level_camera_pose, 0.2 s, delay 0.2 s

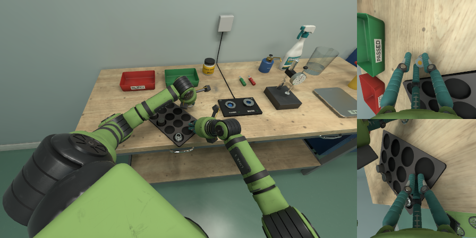R 61 547 418, -43 70 58, 90 35 25, 8. L 61 534 576, 19 82 54, 69 29 -67, 28. Camera 1467, 0 76 65, 100 0 0
R515637355457570558590535525008 L515633394519582554569529433028

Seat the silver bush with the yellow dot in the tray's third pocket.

R515638354458570557591535524004 L513624390523582553563529428000
